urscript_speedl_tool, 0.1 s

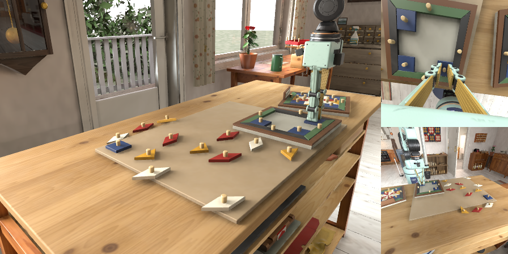R 421 312 962, 0 100 0, 67 0 74, 21. Camera 1198, -1 35 94, 100 2 0

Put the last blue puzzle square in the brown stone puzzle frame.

speedl(in_tool([-0.002, 0.000, -0.069, 0.00, 0.00, 0.00]), a=5)
rq_move(225)
